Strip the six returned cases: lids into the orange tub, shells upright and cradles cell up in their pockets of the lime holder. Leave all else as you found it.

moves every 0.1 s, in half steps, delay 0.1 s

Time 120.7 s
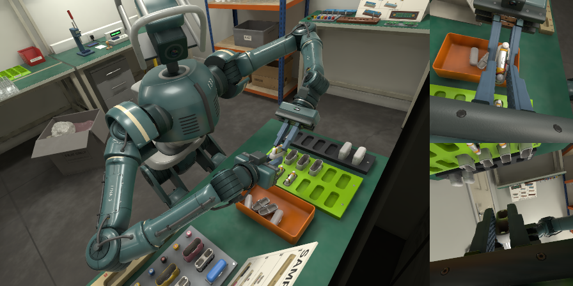C540 R526631378565534568428500569017e421629317 L527623381441551437428501569015e572585489

L500500500500500502497
R500500500
hold
R500500500500500500519
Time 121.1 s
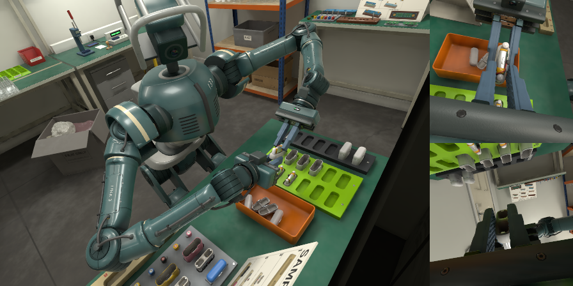C540 R526631378565535568428500569017e421629317 L528623381441550437428501569015e572586489

hold
L500500500502498500497
L500500500500498500497
R498500498 L500500500500500500500
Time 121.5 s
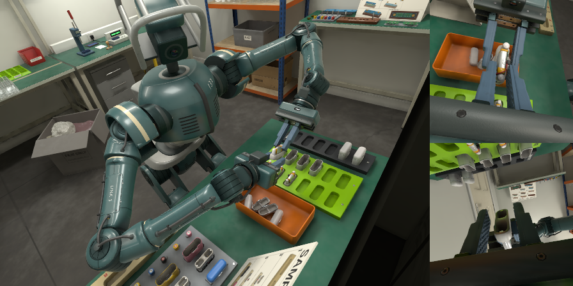C540 R526631378565534568427500569036e421629317 L528624381441551437427500569015e572585489

R485498484
R470494469 L505502503
R462492460 L521518513504500497500
R465492464505502503500e455486500 L542538521507500493500
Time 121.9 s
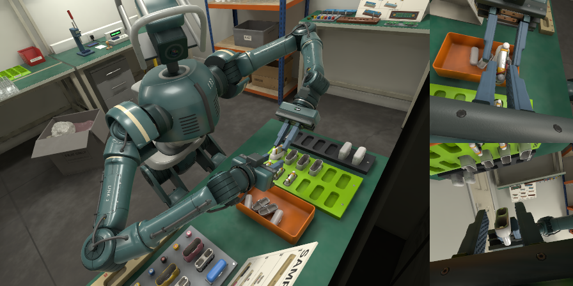C540 R523630375565535568428500569036e417628317 L528624382441551437427500569015e572586489

R477490476528514530500e469478497 L556564506518498485500e500494488
R492488489553528556500e487474494 L556580484524498477500e503474449
R497488496568536571500e495472493 L552582470528498475500
R499488496570538575500e497472492 L545572470526498477500
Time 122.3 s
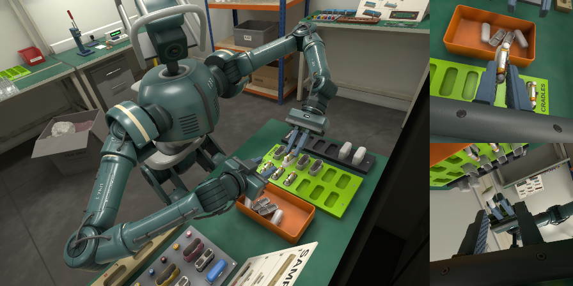C540 R518628370565535568437474573036e411625316 L538635382447563443427500568015e572585486

R498486498570538575500e497468492 L534556476521498480500
R498486498567536569500 L527544481516498485500
R498492498542522543500 L516524489508500490500
R500498500517508517500
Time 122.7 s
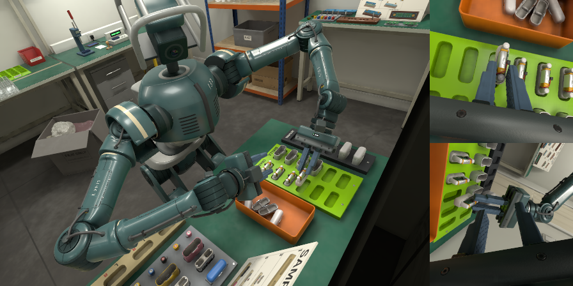C540 R518625369565534568485418556036e410618315 L546648377457578454426500567015e572581473

L500500500
hold
R500500500503502504500 L500502500500498502500
R500494498528516530500 L500512502501498506500
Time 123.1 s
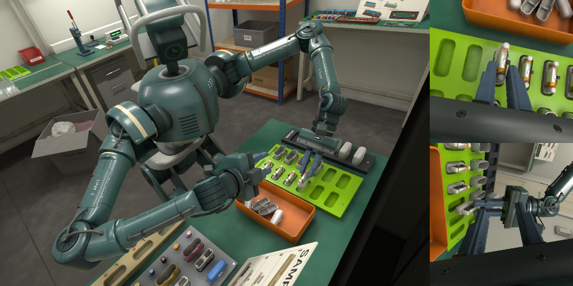C540 R518625369565534568494413549036e410618315 L546649377459579455426500568015e572580471

R498490498553530558500 L498524502502498510500
R498486498568536571500 L498530502
R498486498570536575500e493466495 L500532500
R499486496570538573500e495466497 L500524500
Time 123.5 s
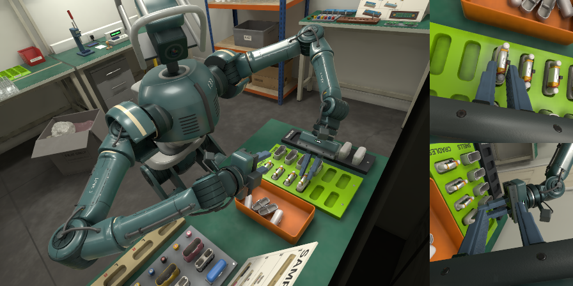C540 R517623369565534568531407518036e409615314 L546653377455577455426496567015e573584471

R499488496565536570500e493468497 L500516500500500500514
R498492498543522545500 L500508500
R500496498517508517500
R500500500
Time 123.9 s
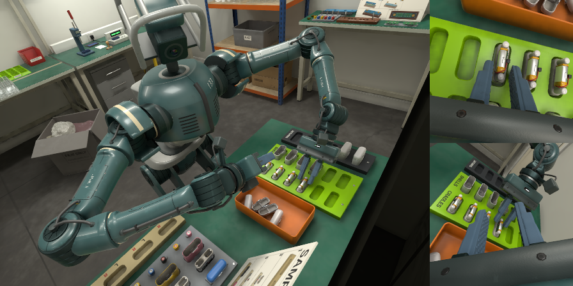C540 R517621368565535568567432471036e408608314 L546657377455577455426496567027e573586470

hold
hold
hold
R500494500528516530500 L507466507500500500504
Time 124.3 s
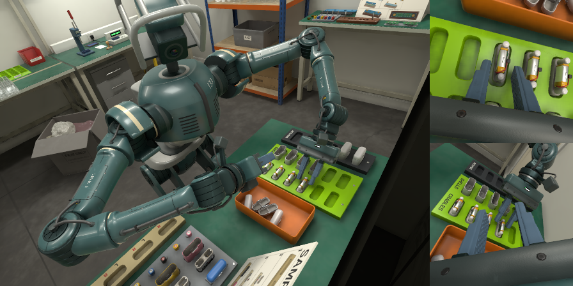C540 R517621368565534568568433469036e408609314 L546657377456577455426496567029e573586470

R498490498555530559500 L517436517
R498486498568536573500 L545432537
R499488496565536570500e496468501 L573452556500500498500e498498537
R500492498543524545500e496478501 L595476566
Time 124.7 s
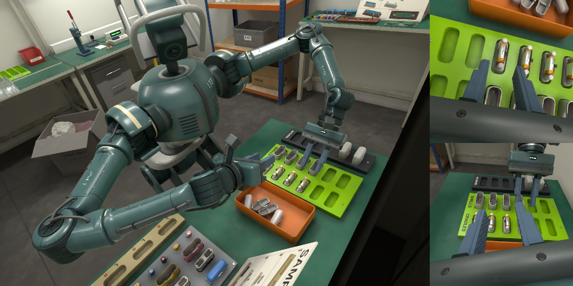C540 R517619368565534568576480438036e408605313 L553646382456577455426496567033e572583476

R498496500518510519500e496490501 L602496571499500496500
L603508573
L600510569501502496500
L591508563
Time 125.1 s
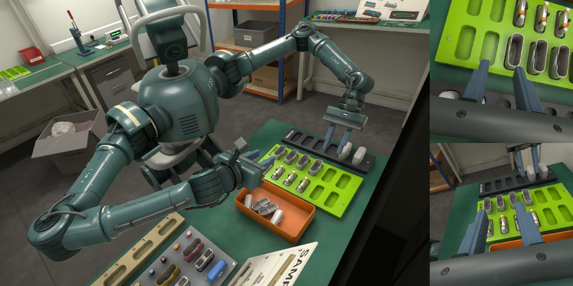C540 R517618368565535568572500431036e407602314 L573645397457578454426498567033e572586489

L577508553
L563508544500500498500e498508513
L548504532e499498504
L528502519e498496502
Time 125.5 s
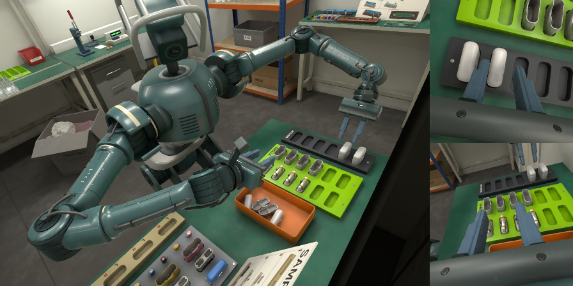C540 R517618368565535568572499431036e407602314 L589647407458578454426500568033e571589493

hold
hold
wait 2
L497526496
L495550493
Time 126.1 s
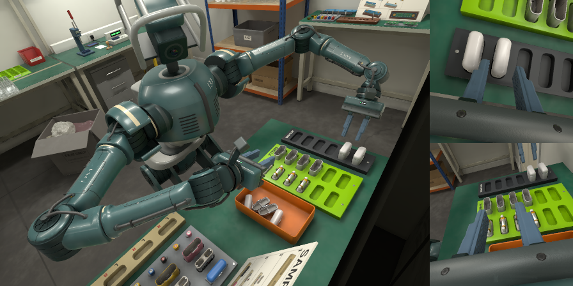C540 R517618368565535568572499431036e407602314 L591647409458579454426500567033e571589494

L493556493
L495542493
L497524496
L500508498500500500468
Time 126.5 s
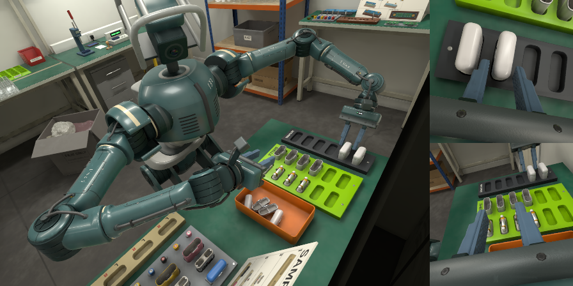C540 R517618368565535568572499431036e407602314 L590657408458579455426500568033e572592492

hold
hold
hold
hold
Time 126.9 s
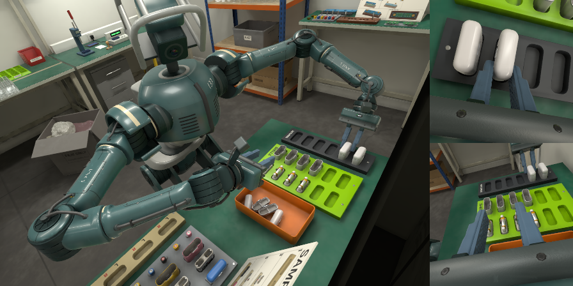C540 R517618368565535568572499431036e407602314 L590658408458579455426500567022e573593492

hold
R512506512502498500500 L500464500
R523512524502496500500 L494428499
R518510521 L467412488496500503500
L437424475493500507500
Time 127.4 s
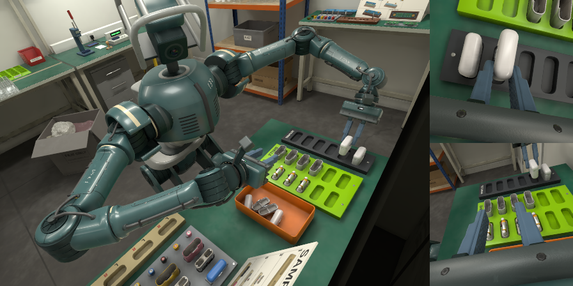C540 R519620371564534569574500432036e411603313 L589648407458579454426500567021e572591493

L405446460488500510500e493484516
L386470451486500513500e494488511
L377482449484500515500
L375484449484502515500
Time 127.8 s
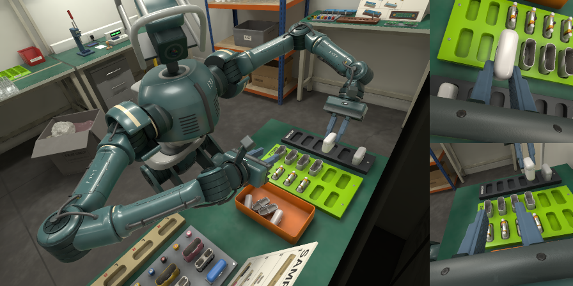C540 R520620371564534569574500432036e412603313 L568639399453571448426500567021e570587496

L377484449484502515500
L379484449484500515500e506498477
L390484455486500513500e505492473
L406486462488500510500e505492473
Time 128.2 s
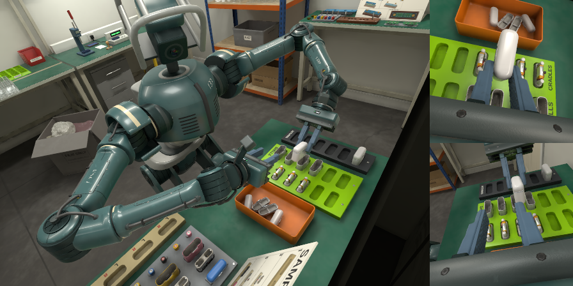C540 R520620371564534569574500432036e412603313 L543635388446561442426500568021e571587494

L423490469490500510500
L443492476491500508500
L467496486
hold
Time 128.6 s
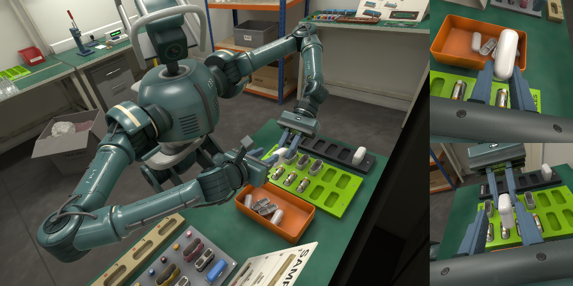C540 R520620371564534569574500432036e412603313 L529633382443554438426500568021e572586488

L498500500
hold
R503502504500500500497
R515516516
R530528529500502500500
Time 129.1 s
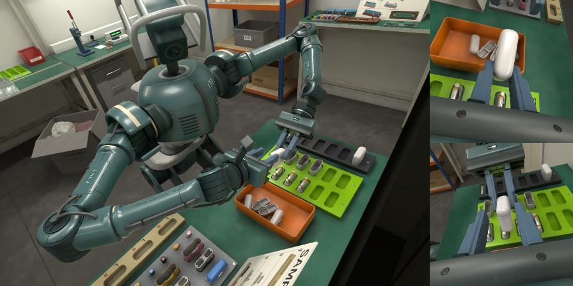C540 R520620371564534569574500432033e412603313 L528633382443553438426500568021e572586488

R535530536
R535524536
R530518529
R525512524
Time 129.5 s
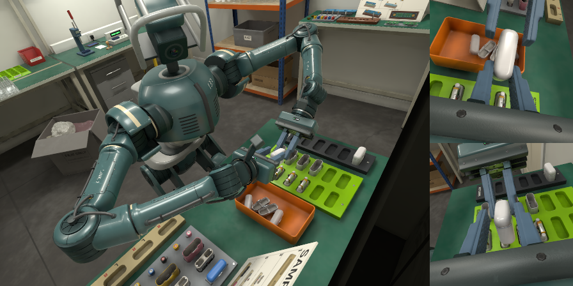C540 R526625378564534569573500432033e421604312 L528633382443553438426500568021e572586488

R512506512
R503502504498502500467
R500500500
R500500500500500500500
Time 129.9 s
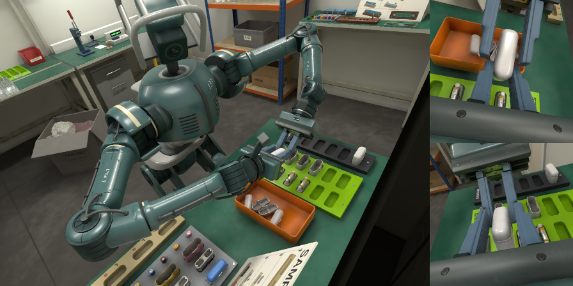C540 R529627382565534568573500431030e425603313 L528633382443553438426500568021e572586488

hold
hold
hold
L498500500498502502510
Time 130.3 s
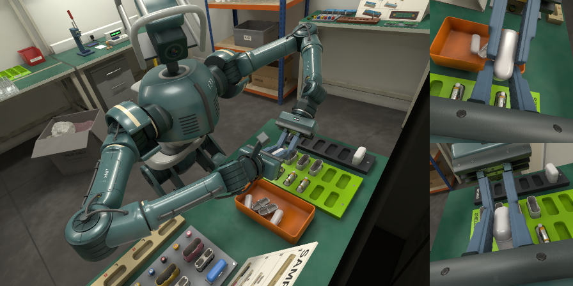C540 R529627382564534568573500432021e425603313 L528633382443554438426500567021e572586487

L498500500498502502508
L500500500500500500500
hold
L497502496495500505500
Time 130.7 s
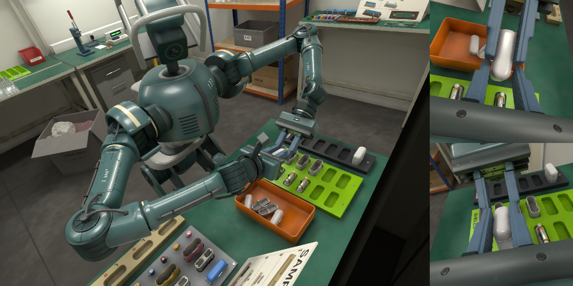C540 R529627381565534568573500431021e425603313 L528633382442553438427500568029e572586487

L492508491484500513500
L490512490477500520500
L490512490476500523500
L494510491481500518500
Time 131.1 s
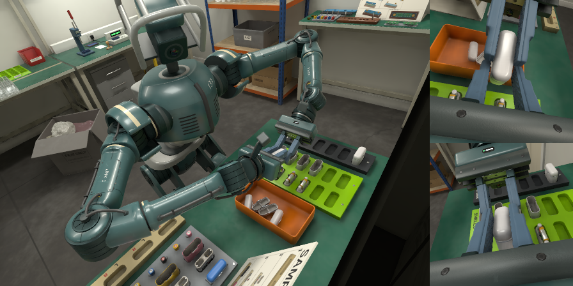C540 R529627381565534568573500431021e425603313 L527634381439543434427500568029e573594488

hold
L500500498496500503471
hold
hold
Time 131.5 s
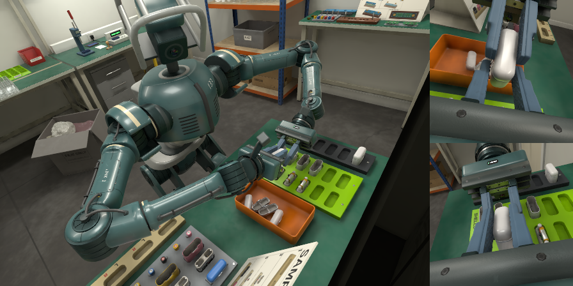C540 R529627381565534568573500431021e425603313 L526635379436532430427501568029e574602489

hold
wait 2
R502498500
R502492502
R505486503
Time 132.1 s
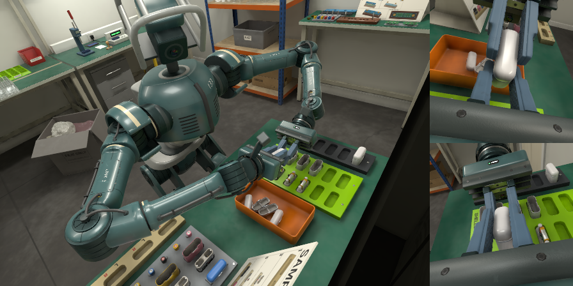C540 R529627382564534568573500432021e425603313 L526635379436531430426501568021e574603489

R505478505e506480501
R508468509e511474502
R510460510
R505478507
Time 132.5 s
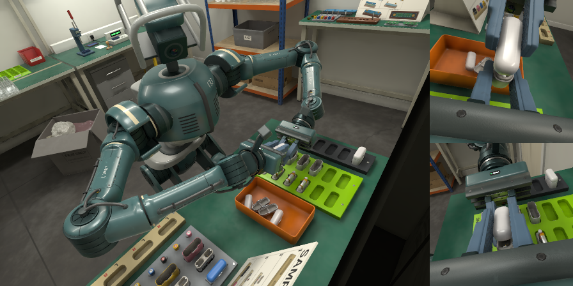C540 R530622383565534568573499431021e427600313 L526635379436531430427500568021e574603490

R503488504
hold
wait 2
R488488457498500500500
R477476415496500503500
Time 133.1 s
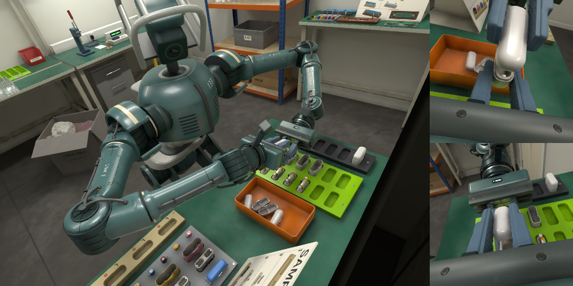C540 R531620383565534568573500431021e428598313 L526635379436531430427501568021e574603489

R467470384495500505500
R469480382491498508500
R482526398486498515500e476498500
R499580425479500520500e508494501
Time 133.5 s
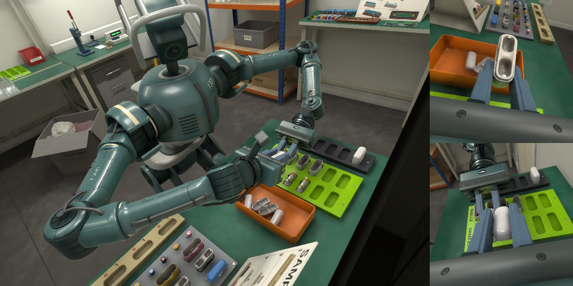C540 R526615363563539567573499431021e417600313 L526635379436531430427501568021e574603489

R515620459476500523500
R521630480476500523500
R521626490478500522500
R517610491479500520500
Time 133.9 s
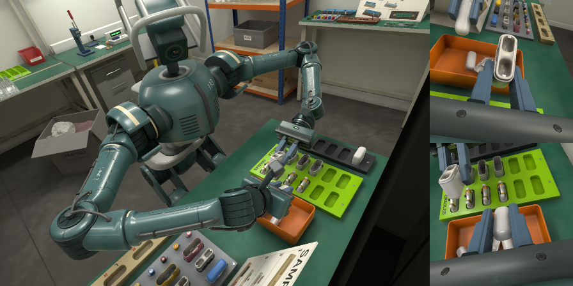C540 R527636352555558560574500432021e421601313 L526635379436531430427500568021e574603489

R515590493482500515500e545502504
R511568496488500512510
R506538497493500507509
hold
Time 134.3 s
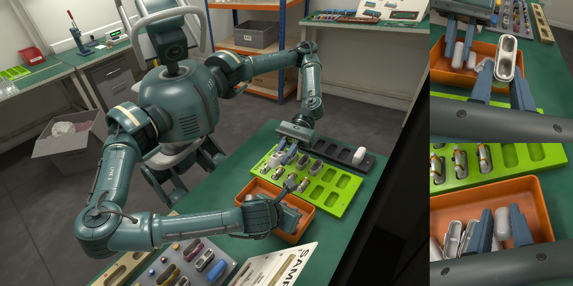C540 R530656351548571552574500433027e430602313 L526635379436531430427500568021e574603489

hold
hold
hold
hold
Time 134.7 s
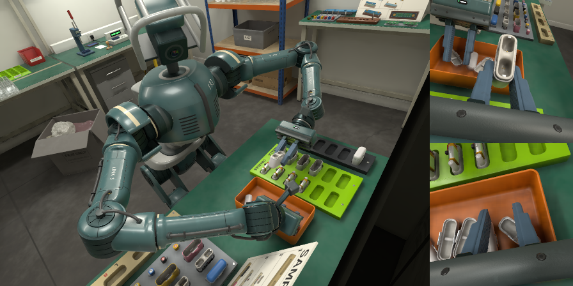C540 R530658350547572552574500433030e431602313 L526635379436531430427501568021e574603489

R496460503505500493500
R491418506510500488500
R485388507516500485500
R484384511518500485500e457482498
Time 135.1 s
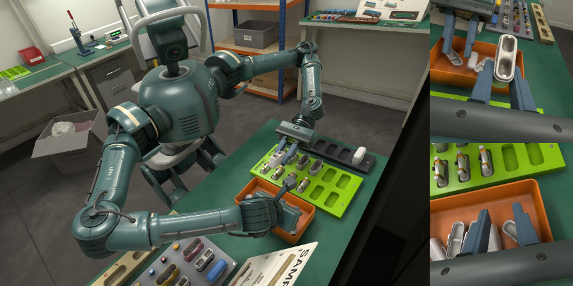C540 R529649351550568554574499432030e428601313 L526635379436531430427500568021e574603489

R481386528521500480500e459486499
R478398549522500478500e455492500
R478434569525500479500e464508500
R480462579523500480500
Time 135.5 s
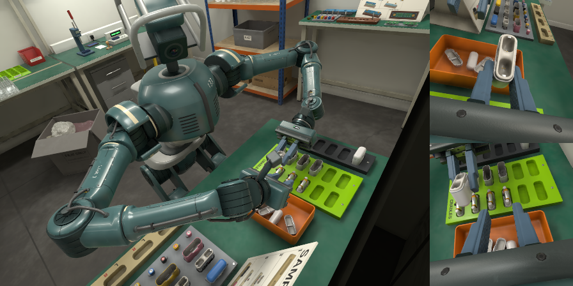C540 R526629355557555561573499432030e419598313 L526635379436531430427501568021e574603489

R481484577519500482500
R485490564516500485500
R490496536511500492500
hold
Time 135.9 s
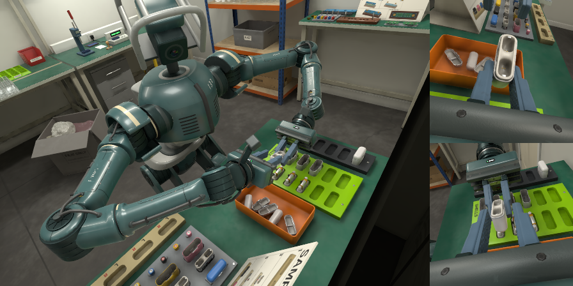C540 R522621371564536568573499432030e414602313 L526635379436531430427500568021e574603489

hold
hold
hold
R520512521500500500490
R537524538
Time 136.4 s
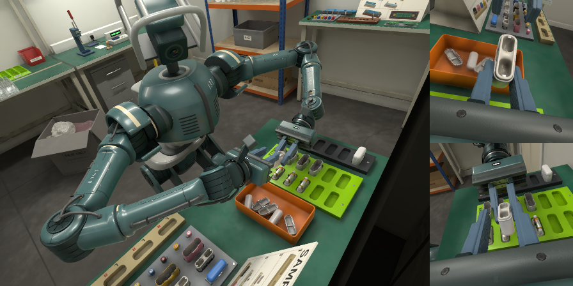C540 R521621373564534569573500432030e414603313 L526635379436531430427501568021e574603489

R540526544
R530520533500500498500
R515514518
R505514503
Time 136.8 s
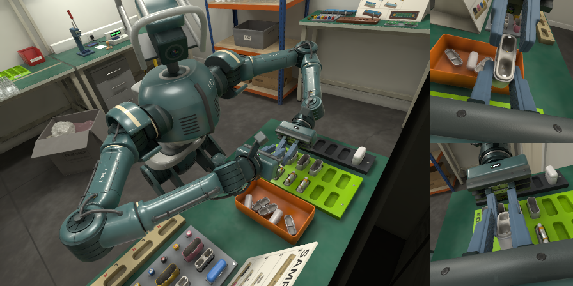C540 R528625381564533569573499432020e424603313 L526635379436531430427500568021e574603489

R499512496
R497510496
hold
R500502498
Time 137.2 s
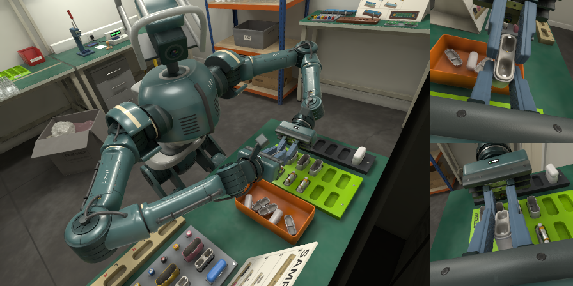C540 R529628381565533569573499432020e424605313 L526635379436531430427501568021e574603489

L500500500
hold
R500500500498500500480
hold
hold
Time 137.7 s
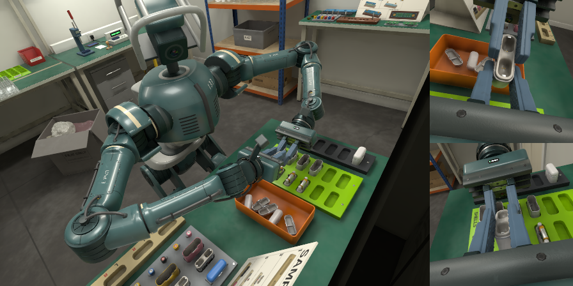C540 R529628381564533569573499432018e424605313 L526635379436531430426501568021e574603489

hold
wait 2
L500500500500500500510
L500500500500500500508
R500500500 L500500500
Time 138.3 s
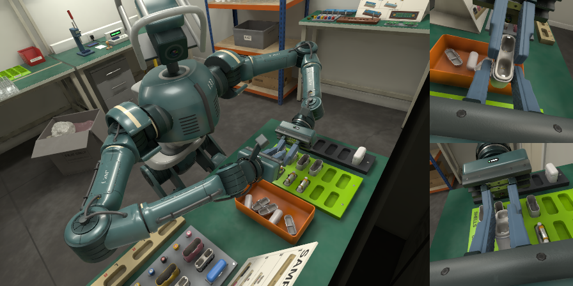C540 R529628381564534569573499432017e424604313 L526635379436531430426501568031e574603489

hold
L500496502507500495500
L505492507516500485500e498444488
L508488509522502478500e496418487
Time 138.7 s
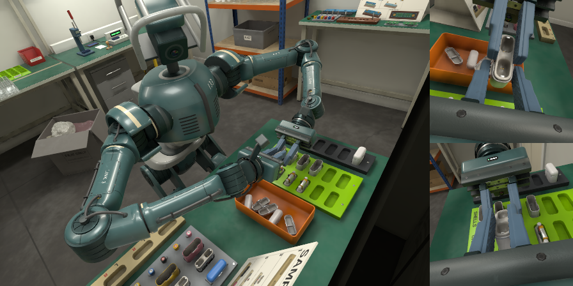C540 R529628381564534569573499432017e424604313 L526635380437535431426500568029e574602489

L510488510526500477500
L510492508521500482500
L507496505510500490500
L502500502504500497471
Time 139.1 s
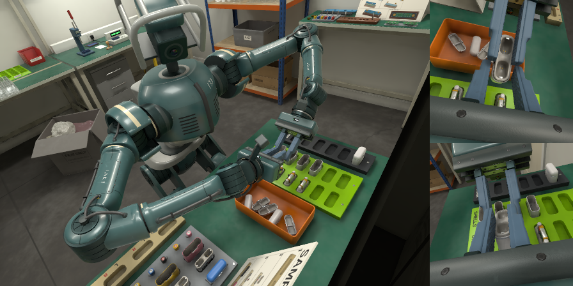C540 R529628381564534569573499432017e424604313 L528633381443554438427500568029e572586487

hold
hold
hold
hold
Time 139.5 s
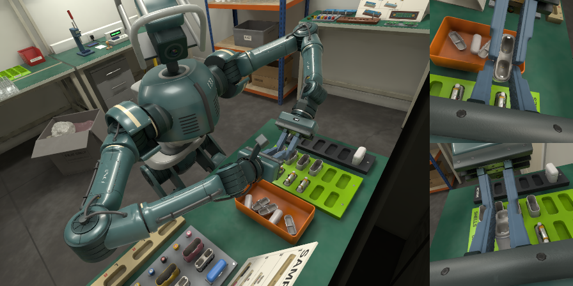C540 R529628381564534569573499432017e424604313 L528633381443554439427500568021e572585486

hold
R500498500 L500502500
R500496500 L498504498
R502490502 L498508498
R505482505502500500500 L497512496
R505478507 L495518497
R503480506 L497514496
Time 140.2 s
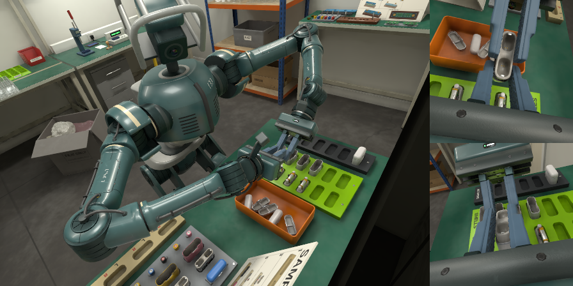C540 R529626381564533569573499432017e425603313 L527634381443554439427500568021e572586486

R503480506 L495516497
R505478505 L497516496
R505484503 L497512496
hold
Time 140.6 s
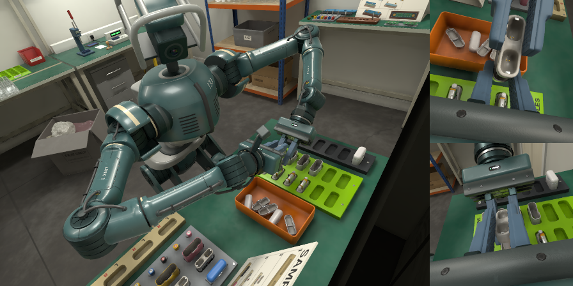C540 R530622382564533569573499432017e426601313 L527638380443554439427500568021e573587484

R500498502
L500500500
hold
R500504498485492484500 L512508510
R497508496457478455500e496520499 L533520527502500498500
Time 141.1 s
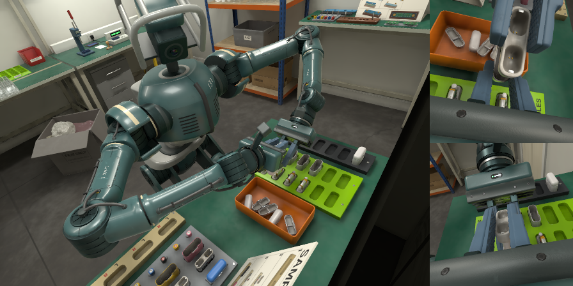C540 R530621383564533569573499432017e426600313 L527638380443554439427500568021e573587484

R495512495437468434500 L563530533505500495500
R495512495432464427500 L590532526512500488500
R495512493432464425500 L608530515517498483500e498488498
R495512493432464425500 L612526502521498480500
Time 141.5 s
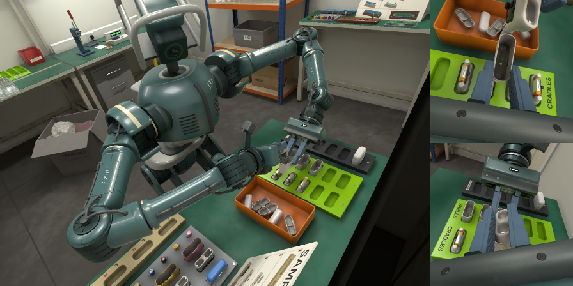C540 R529623382564534569573447458017e425606313 L538643386445559441427500568021e573590490

R495512495430464425500 L605520497521498482500
R497512494430464425500e497532505 L595516497519500482500
R495512495430462425500e495530505 L579514498516500485500
R495512493430462425500e493534505 L562512497512500488500
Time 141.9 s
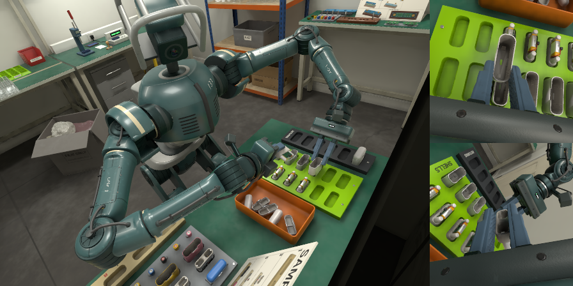C540 R528625381565533569536407511017e424615313 L560648386454573450426500568021e573587484

R495510495444470439500 L542508498509498492500
R500506498470486469500 L520504498
hold
R500500500
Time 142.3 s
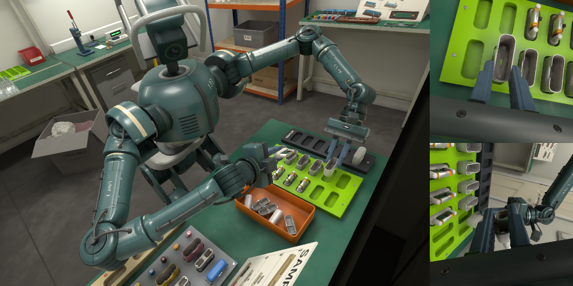C540 R528627380565533569493413549017e423621314 L570650386458579455426500567021e573586480

R498500500500500500500
R498502498485492482500 L500506500
R497506496459478454500 L498516500
R497510494439466434500 L498526500
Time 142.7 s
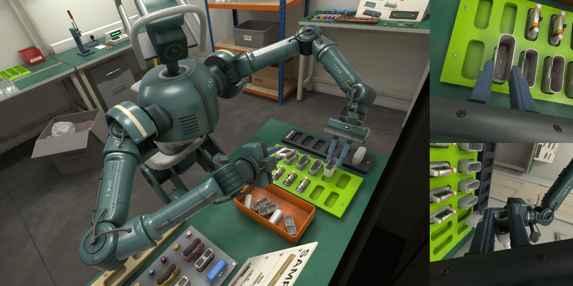C540 R527627380565533568488416552017e423621315 L570650386459579454426500567021e573586480

R495512495430462427500e495526507 L498532500
R495512495430464425500e493522507 L500530500
R495512495430464425500e493524507 L500520500
R495510497445470441500e495522507 L500512500500500500510
